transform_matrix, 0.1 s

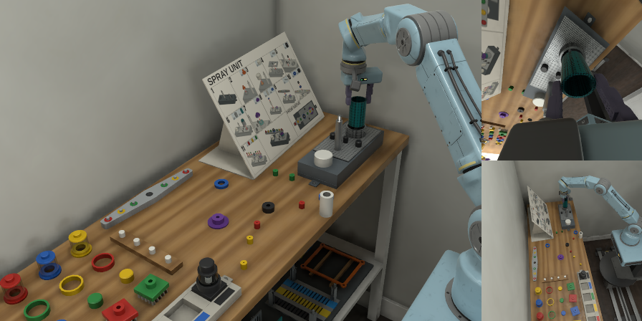R 571 -391 157, 1 0 -100, -72 -70 -1, 45. Base. Camera -19 835 807, 53 -66 -53, -79 -61 -4
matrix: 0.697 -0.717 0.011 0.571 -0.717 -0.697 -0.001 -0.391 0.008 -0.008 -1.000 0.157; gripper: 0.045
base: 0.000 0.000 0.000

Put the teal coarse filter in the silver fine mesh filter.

matrix: 0.697 -0.717 0.011 0.571 -0.717 -0.697 -0.007 -0.390 0.013 -0.003 -1.000 0.156; gripper: 0.041
